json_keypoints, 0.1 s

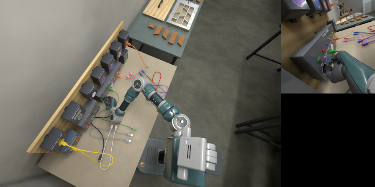R 580 -346 87, 82 -25 -51, -30 -95 0, 0, tips 9 40 121, 15 64 125, 7 45 63, -10 43 56, -22 41 51. Base. Camera 318 34 1211, -2 -40 -91, -98 -16 9
{"arm": {"points": [481.6, -315.8, 148.5, 583.0, -336.6, 87.0, 577.1, -355.7, 86.9], "thumb": [8.8, 40.0, 121.5], "index": [15.0, 64.3, 125.1], "middle": [6.5, 44.8, 62.9], "ring": [-10.2, 43.0, 56.1], "little": [-21.9, 41.4, 50.8]}, "base": [0.0, 0.0, 0.000]}

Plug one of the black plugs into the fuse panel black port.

{"arm": {"points": [481.5, -315.1, 148.4, 584.0, -334.8, 88.4, 578.3, -354.0, 88.2], "thumb": [18.3, 63.5, 109.5], "index": [21.5, 29.3, 108.1], "middle": [6.5, 45.3, 65.4], "ring": [-10.2, 42.5, 57.6], "little": [-21.9, 41.4, 51.8]}, "base": [0.1, 0.0, 0.001]}
